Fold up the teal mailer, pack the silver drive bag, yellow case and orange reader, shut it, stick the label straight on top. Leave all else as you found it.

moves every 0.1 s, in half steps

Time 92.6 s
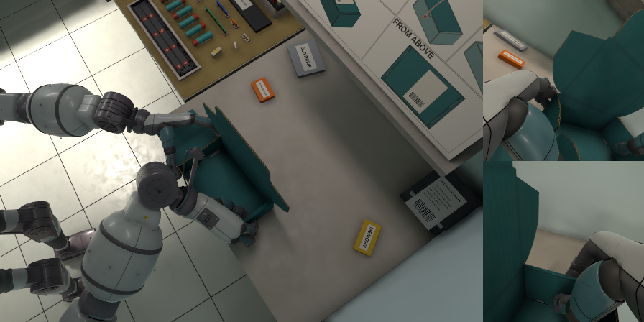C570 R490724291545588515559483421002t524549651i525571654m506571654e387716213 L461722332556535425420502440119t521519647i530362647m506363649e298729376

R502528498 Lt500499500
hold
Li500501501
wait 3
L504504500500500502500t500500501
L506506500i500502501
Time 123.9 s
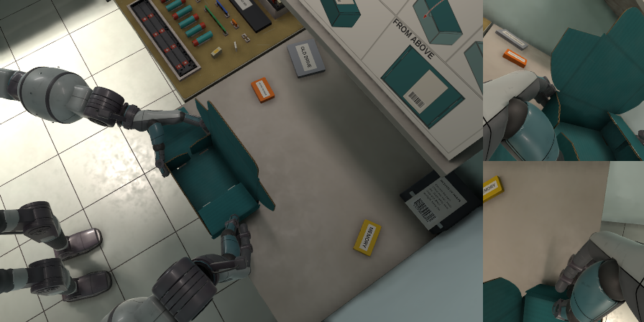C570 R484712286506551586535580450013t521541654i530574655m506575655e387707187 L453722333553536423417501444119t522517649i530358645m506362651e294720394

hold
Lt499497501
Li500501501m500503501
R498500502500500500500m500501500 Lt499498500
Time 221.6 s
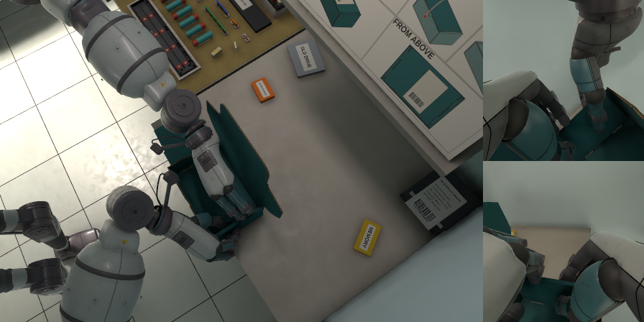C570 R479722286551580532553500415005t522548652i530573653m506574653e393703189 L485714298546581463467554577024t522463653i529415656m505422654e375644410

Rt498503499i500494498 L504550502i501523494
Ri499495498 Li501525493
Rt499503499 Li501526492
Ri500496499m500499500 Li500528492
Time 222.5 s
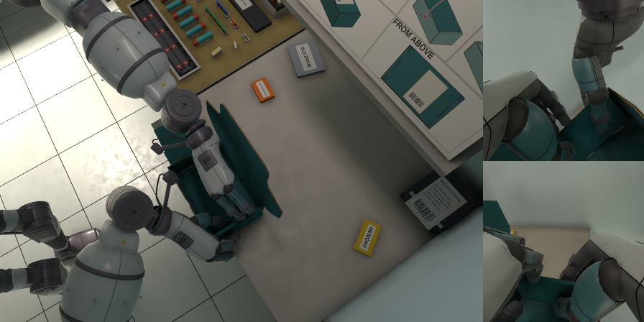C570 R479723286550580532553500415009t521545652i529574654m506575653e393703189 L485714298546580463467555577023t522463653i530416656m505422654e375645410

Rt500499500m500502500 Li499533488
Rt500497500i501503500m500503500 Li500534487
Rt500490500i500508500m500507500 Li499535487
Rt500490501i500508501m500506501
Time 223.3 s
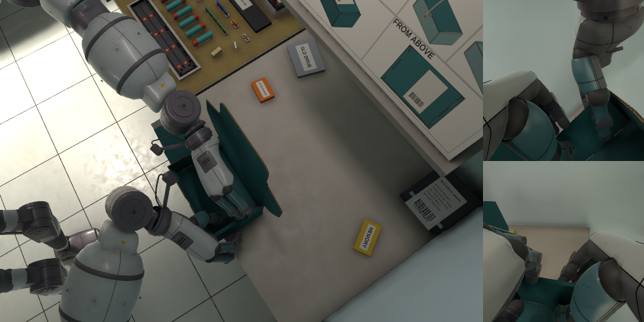C570 R478723285550580532553500415029t521534653i530583655m506583654e393703189 L486713298547580463467555577022t522463653i531420655m505422654e375645409

hold
hold
Li494531486
hold
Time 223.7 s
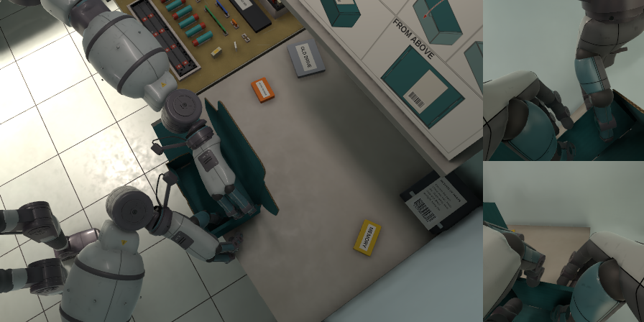C570 R479723286550580532553500415029t521533653i530583655m506583654e393703189 L486713298546581463466555576019t522463653i532425654m505422654e376644409

Li495529487
hold
Li499528488
Li502527489
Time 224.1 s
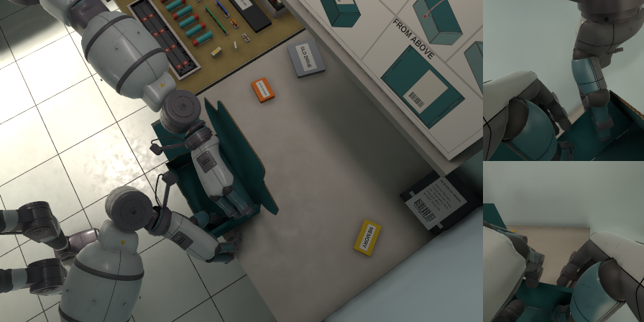C570 R478723285550580532553500415029t521533653i530583655m506583654e393703189 L485713298546581463467554577019t522463653i530425653m505422654e376644409

Li499527489
Li492525490
R506506500 Li495523491
Li500523492
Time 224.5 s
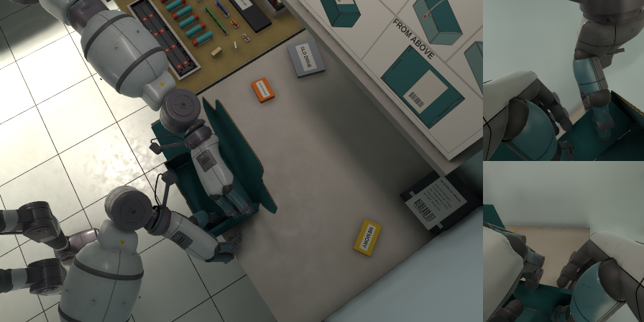C570 R478723286550580532553500415030t521533653i530583655m506583654e393703189 L485713298546581463467554577018t522463653i530427653m505422654e376643410

R510510502t501500500 Li497522492
R512510500
R514512500 Li500520493
R514512500 Li502519493
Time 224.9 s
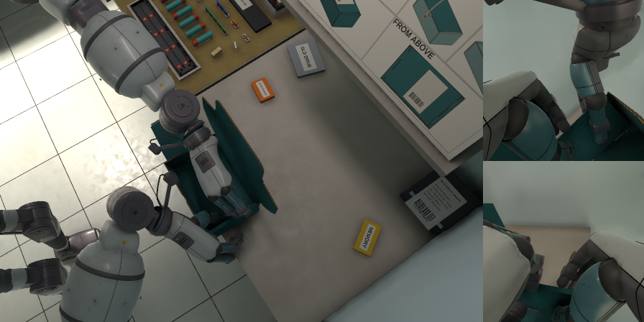C570 R479723285550580532553500415031t522532653i530583655m506583654e393703189 L484713297545581463467554578018t522463653i526426654m505422654e376643410

hold
Li502518494
Rt500502500 Li501518494
Li501518494
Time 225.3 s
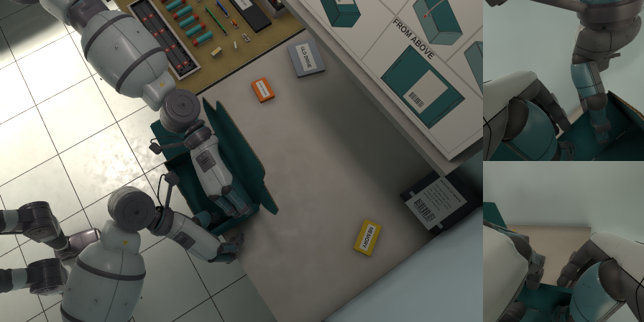C570 R479723285550580532553500415031t522532653i530583655m506583654e393703189 L484713298546581463467554578019t522463653i528425654m505422654e376643410

Li501517494
R508504504498500504500
R502488512498500520500e522492522 Li500517494
R496470518500500534500e534488534
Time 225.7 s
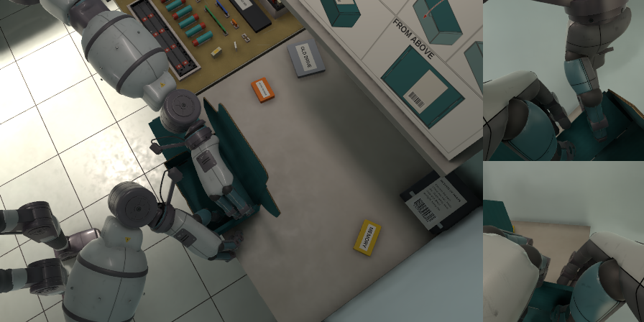C570 R478721287543585531553504415029t522533653i530583655m506583654e395702191 L485713298546581463467554577021t522463653i530421655m505422654e376644410

R498456506516498534500e518490512
R504454488532498528500t500502500i500499500m500498500e496496482
R510468478532500520500t500505500i500495500m500495500e486500472
R512486484524500514500e486502480 Lm501500500
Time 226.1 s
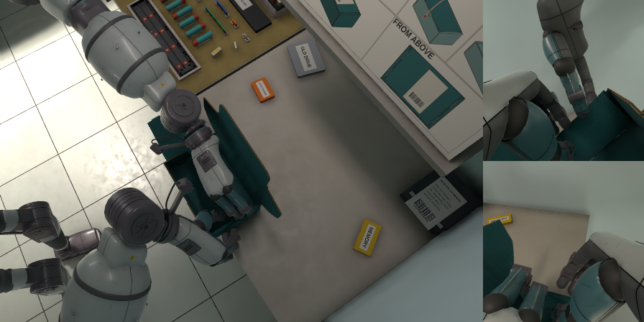C570 R477712285528583548551530419024t522536653i530580655m506580654e396701190 L485714298546581463467554577021t522463653i529420655m505421654e376644410

R512498490518500510500t500504500i500495500m500496500 Li500521493
R512500492516502508500t500506498i500496499m500498499 Li500522493m501501500
R512506494510502506500t499500500i500499500m500499500 Lm500501500
R510512494504500504500t500502500i500498500m500499500
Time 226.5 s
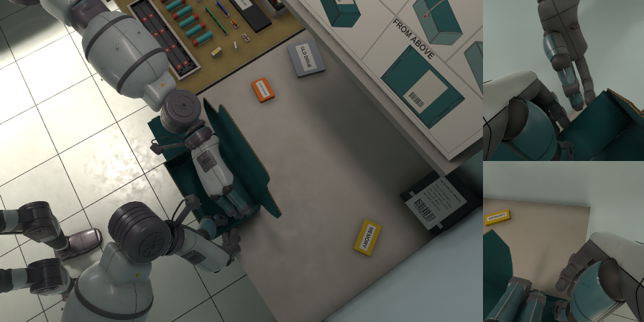C570 R478711284524579556548540422016t522540653i530577654m506577654e393702188 L485714298546581463467554577021t522463653i529420655m506421655e376644409

Rt500507498i500495498m500497499 Li500523493
Rt500499500i500500501m500500501
Ri500502501m500501501
hold
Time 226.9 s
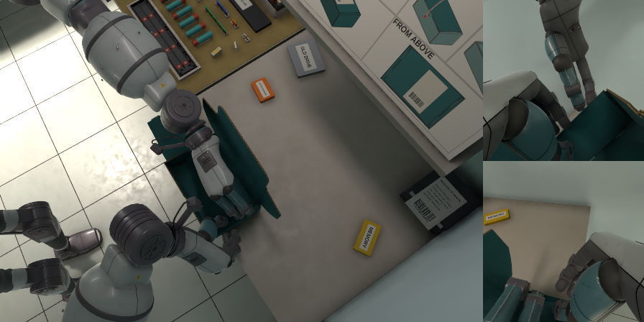C570 R478711284524579556549540422016t521540653i530576655m506577655e393702187 L485714298546581463467554577022t522463653i529420655m506421655e376644409

Rt500498501i500501500 Li501524492m500502499
hold
hold
R504506500 Li499525491m500501500
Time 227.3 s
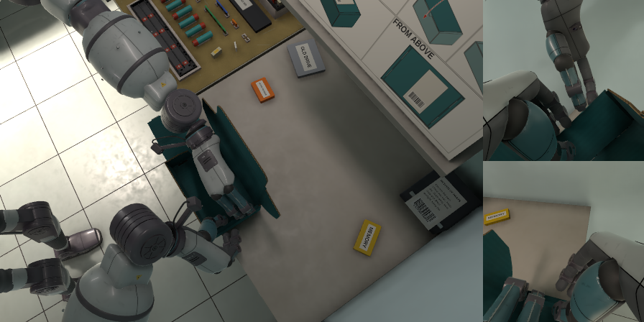C570 R479711284524579556549540422017t521539653i530577655m506577655e393702187 L485714298546581463466554577021t522463653i531420655m506422654e376644410

hold
Lm500500501
Li498525491m500499500
R508506502
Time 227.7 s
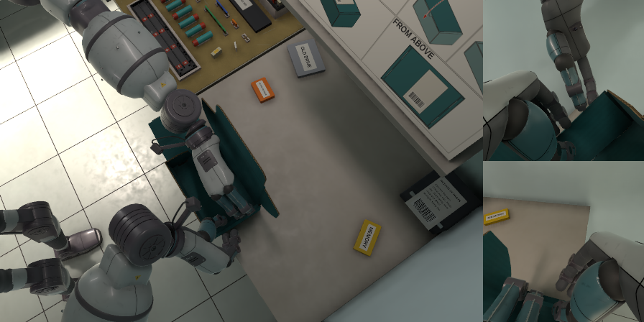C570 R478711283524579556549540422017t521539653i530577655m506577655e393702187 L485714298546581463466554577020t522463653i530421655m506422655e376644410

hold
R508510500 L504550506
R508512498 L504550508
R508514498 L504550508
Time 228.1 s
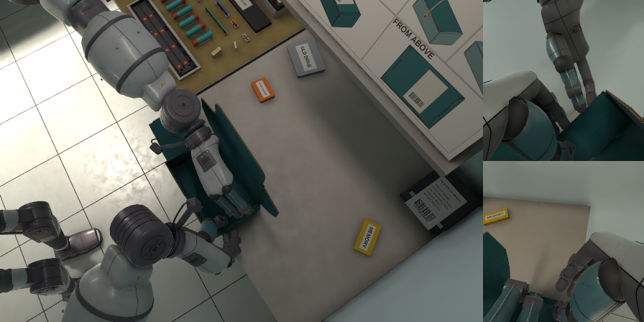C570 R478712283524579556549540422017t521539653i530577655m506577655e392702187 L485714298546581463467554577021t522463653i528421654m506422654e375644410

hold
Li501525491
hold
Li501525492
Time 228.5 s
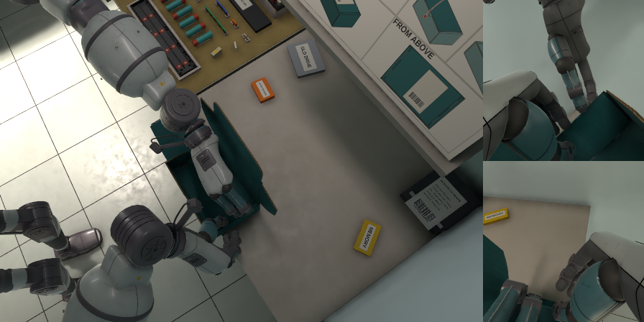C570 R479712283524579556549540422017t521539653i530577655m506577655e392702187 L485713299546581463467554577020t522463653i529422654m506422654e375644410

Li501525492
L504552504
hold
hold
R508508498
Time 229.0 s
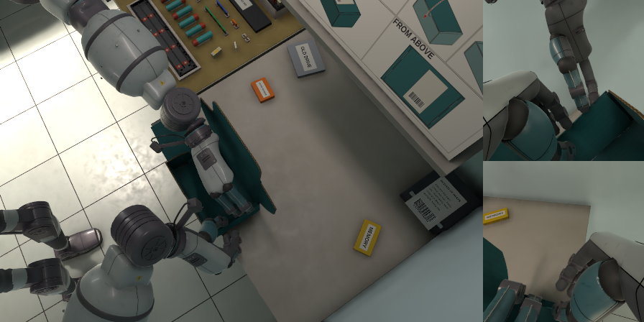C570 R479713283524579556549540422017t521539653i530577655m506577655e392702187 L485713299546581463466554577020t522463653i531423655m506422654e375644410

R508510498 Li498523492
R508514500 L502552500
R508518502 L504548500
R508520502 L506542500
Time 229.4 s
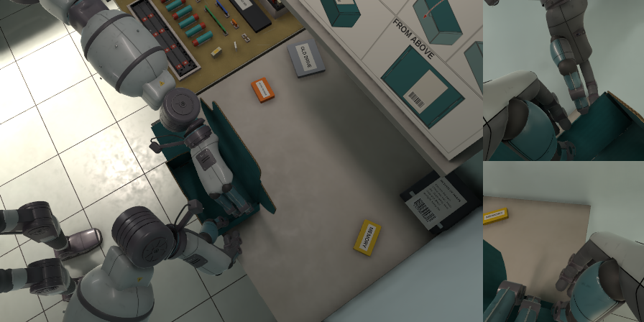C570 R479713283524579556549540423018t522538653i530577655m506577655e392702187 L485713299546581463466554577019t522463653i530424654m506422654e375644410

R508524502 L506540500i500521492
R508528504 L506536500
R508530506t498504500 L506532500i500518493
R506530508t498505499 L506532500
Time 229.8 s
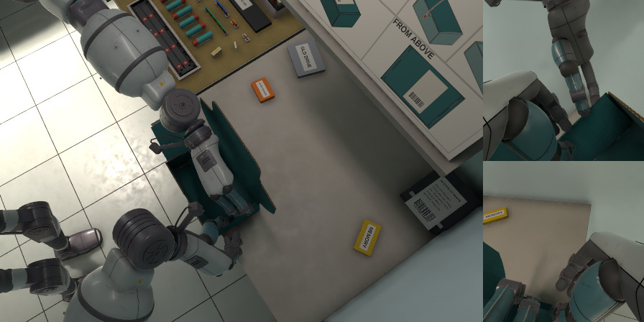C570 R479714283524579557549541423021t523536654i530577655m506577655e391703186 L485713298546581464466553578018t522463653i530427654m506422654e376642410

R506530506t497506499 Li500515494
Rt497507499 Li500514495
Rt496507499 Li500513495
Rt496508499 Li500512495
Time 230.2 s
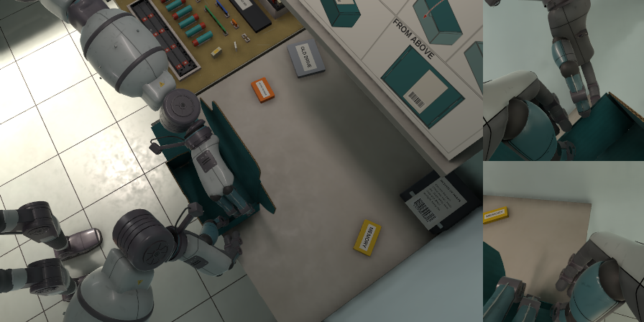C570 R479714283524578558549542423020t523536654i530577655m506577655e391703186 L485713298546582465466552578018t522463653i530427653m506422654e377641409

Li500511496
R508530506t496509498 L506526502i500510496
R508532506 L506516500i500510497
R508534506t495509498 L508506498i500509497
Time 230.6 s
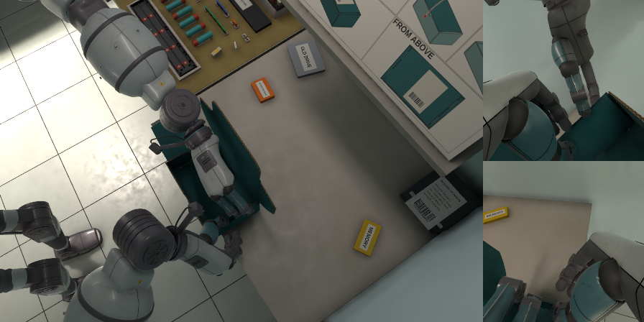C570 R479714283524578558549542424020t522537654i530577655m506577655e391703186 L485713298545582466466552578018t522463653i530427653m506422654e377640409

Rt496510498 L508496498i500507498
R506534506 L500482506t500504500i500501499m500496500
Rt495512498 L490466518t500507500i500493500m500492500
Rt495512497 L480464532t500510500i500481502m500490500
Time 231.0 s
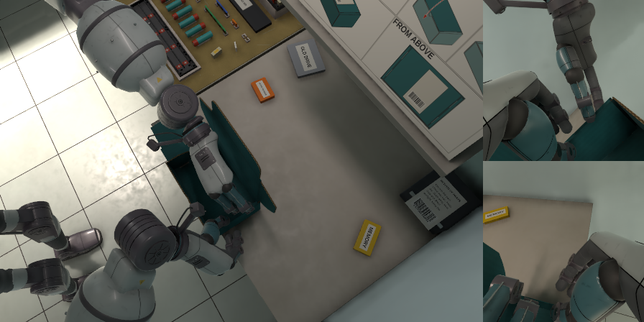C570 R480714283523578558549542424020t522536654i530577655m506577655e391703186 L485709299545583467465551579019t522464653i530431652m506420654e377634411

Rt495512497 L472476540t500511500i499479502m500489500
Rt495512497 L468488544504500506500t500512500i499481502m500489500
Rt494511497 L468494544506498510500t500512500i500485501m500489500
Rt494511497 L470494544508496512500t500512500i500487500m500489500
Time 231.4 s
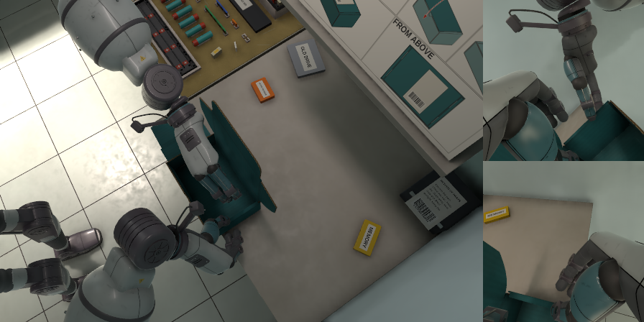C570 R479714284524578558549542424018t523539653i530577655m506577655e391703186 L476703309543585469463548580054t521479653i530405654m506404654e371624419

L468498546508496512500t500512500i500488500m500489500
Rt493511497 L468494542500492512500t500511500i500489500m500489500
Rt493512497 L466496534486486516500t500511500i500489500m500489500
L464496528478482516500t500511500i500489500m500489500
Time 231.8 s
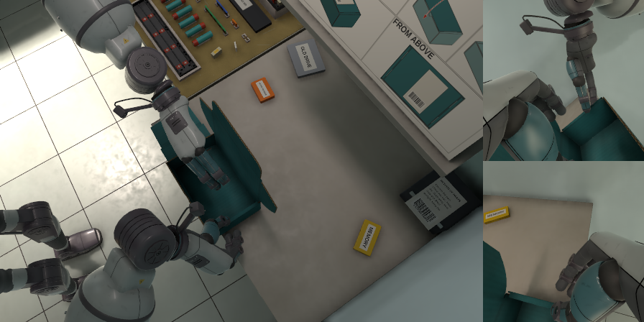C570 R479714284524578558549542424018t523538653i530577655m506577655e391703187 L469701317538588472456544578079t521492653i530392655m506392654e364616425

L464496528474480516500t500512500i500489500m500489500
Rt492512497 L464496528474480516500t500512500i500490500m500489500
L464496528474482514500t500511499i500490500m500489500
L464496528474480514500t500510498i500491499m500489500
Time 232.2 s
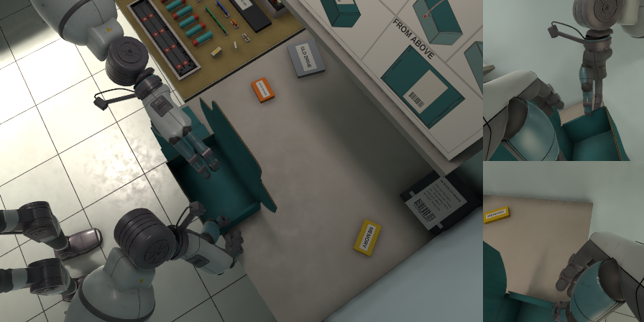C570 R480714284524578558549542424018t522538653i530577655m506577655e391703187 L458698323533585459438552559112t521509653i530375655m506376654e351625435

Rt492513497 L464496528472480516500t500510496i500490496m500489497
L464496526472480514500t500512494i500489494m500489495
L464498526474480514500t500512493i500487492m500489493
Rt492513496 L466500526474480514500t502512493i500486491m500488493
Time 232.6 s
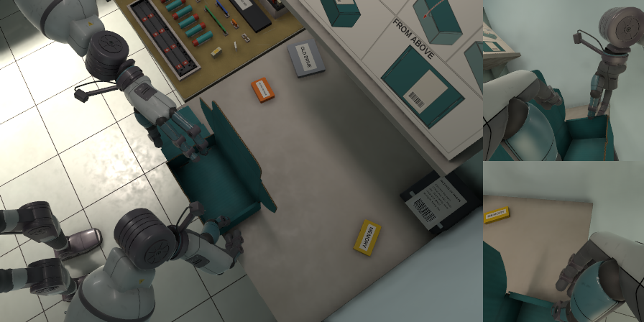C570 R479714284524578558549542424018t522539654i530577655m506577655e391703186 L449696328531579448425554538119t521522647i530364651m506363650e334637442

L470498524474480514500t497511493i500488491m500488492e432550516
L474504524474480514500t496511493i500488490m500489491
Rt491512496 L478506522474480514500t499508495m500493494
L478510524474480516500t502504497
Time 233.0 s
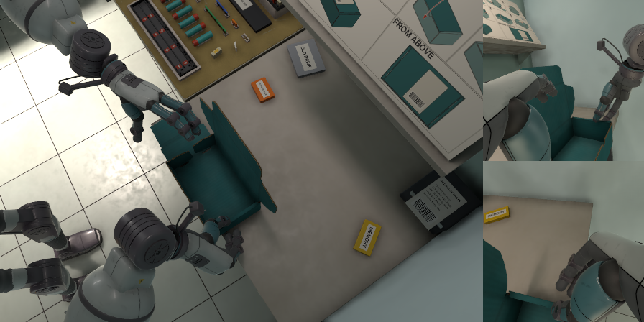C570 R479714284524578558549542424017t522540653i530577655m506577655e391703187 L442695333532572438415551515119t519535639i530350639m505349640e320648445

L480510524474480516500t502502499
Rt491512496 L480514526474480514500
L482518526474480514500
L484520528474480514500
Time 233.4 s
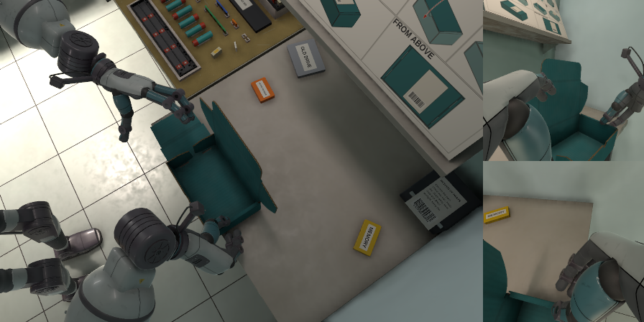C570 R480714284524578558549542424017t522539653i530577655m506577655e391703187 L437697339534562430409541493119t521537638i530348638m505348639e306659445

L486522528474480514500
Rt490512497 L488524526474480514500
L488522524474480514500
L490522522474480514500
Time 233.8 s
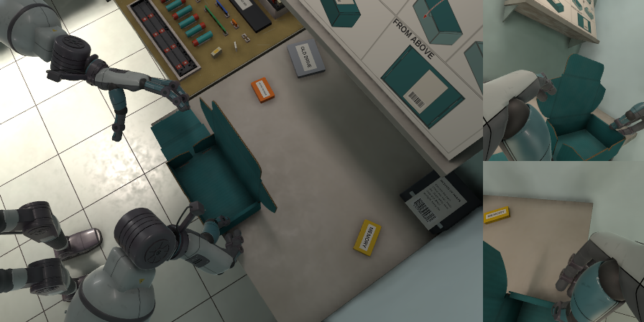C570 R480714284524578558549542424018t522539653i530577655m506577655e391703187 L433700344539552424408528472119t521537638i530348638m505348639e294669442

L494522520474480514500
L496522518474480514500
L498524516474478514500
L504528514478480514500
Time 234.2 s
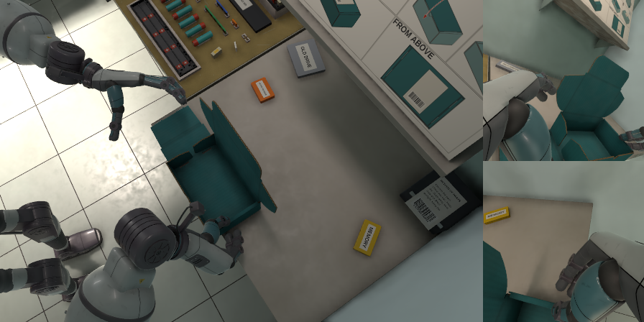C570 R480714284524578558549542424018t521539654i530577655m506577655e391703187 L431703349546541421412511454119t521537638i530348638m505348639e284679437

Rt491513496 L510534510482484512500
L524538506488490508500
L536544498
Rt490512496 L546546492
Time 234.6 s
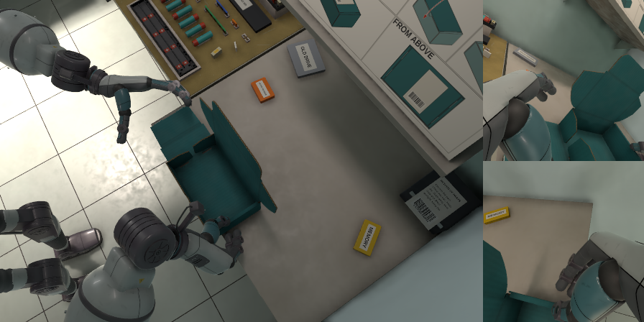C570 R480714284524578558549542424017t522539653i530577655m506577655e391703187 L435710350550536421415501447119t521537638i530348638m505348639e284687431

L548546490500500500500e538528478
L548542488e540526478
L548544488
L536532490
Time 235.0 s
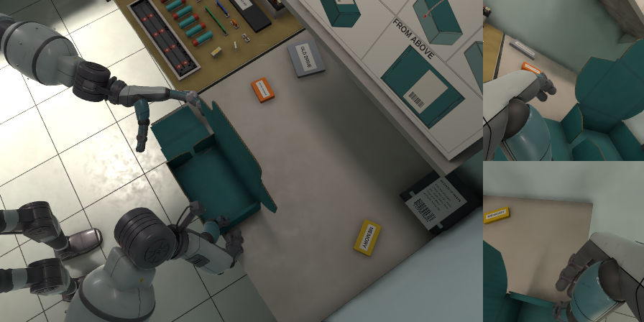C570 R480714284524578558549542424017t521539653i530577655m506577655e391703187 L443718348550535421415501447119t521537638i530348638m505348639e293693426

L518516496
hold
hold
hold
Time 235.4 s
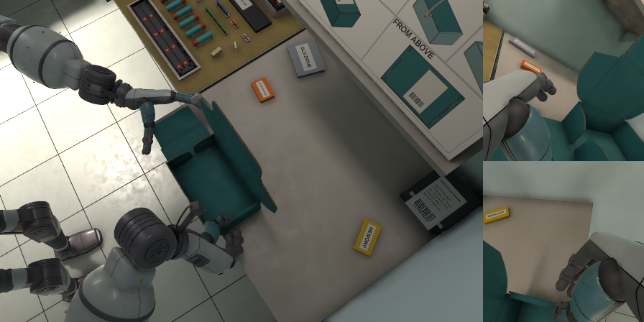C570 R480714284524578558549542424017t521539653i530577655m506577655e391703187 L446721347550536421415501447119t521537638i530348638m505348639e294694425

hold
hold
L508508500
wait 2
L506504500
hold
L506504498
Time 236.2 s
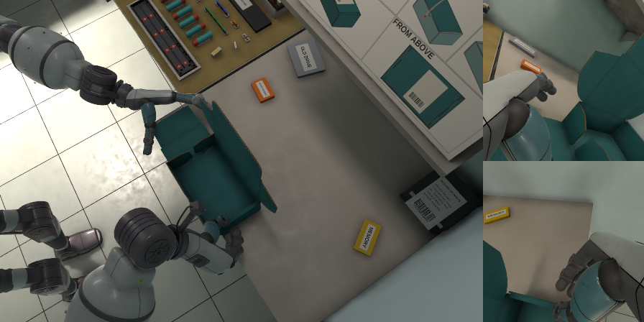C570 R480714284524578558549542424017t521539653i530577655m506577655e391703187 L446721347550536421415501447119t521537638i530348638m505348639e295694425

R502534500 L516506484
R502532500 L528506464
R504530500 L536508452500498500500
R502528500 L538506452
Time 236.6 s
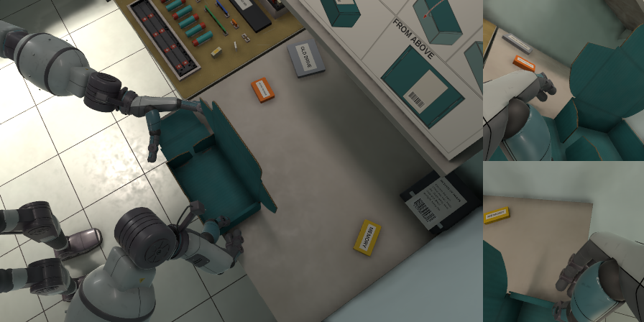C570 R480714284524578558549542423017t521539653i530577655m506577655e391703187 L450722342550535421415501447119t521537638i530348638m505348639e299699420

R502526500t491512496 L536506452e538528466
R502524500e500498496 L534506454500498502500t500499501i500501501m500501501e538524468
L524506470t501494503i500505504m500504504e524518476
Rt492511496 L510504490t501490505i500508506m500507506e506506492
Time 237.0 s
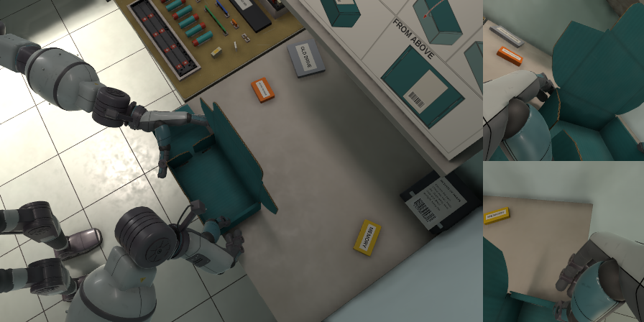C570 R480714284524578558549542423016t520540653i530577655m506577655e392702186 L457723332551536422416501446119t521536639i530349639m505349640e306704414

L500502502t500492505i500510508m500510508e498500502
Rt492509497 L500500504t500504498i500511508m500511508e496500502
Lt500507496i500502502m500511508e496500502
Rt492507498 L500502502i500498497m500511506
